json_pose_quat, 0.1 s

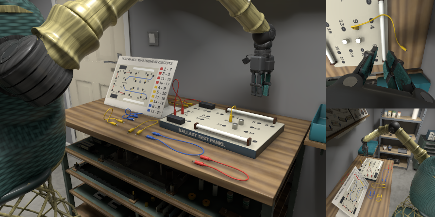R 878 -394 164, -2 -5 -100, 95 -31 0, 26. Base. Camera -119 -817 441, 67 67 -33, 70 -71 -2
{"arm": {"position": [0.878, -0.394, 0.164], "rotation": [0.016, 0.809, 0.587, -0.024], "gripper": 0.026}, "base": [0.000, 0.000, 0.000]}

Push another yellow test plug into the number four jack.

{"arm": {"position": [0.918, -0.407, 0.166], "rotation": [0.059, 0.708, 0.701, -0.055], "gripper": 0.027}}
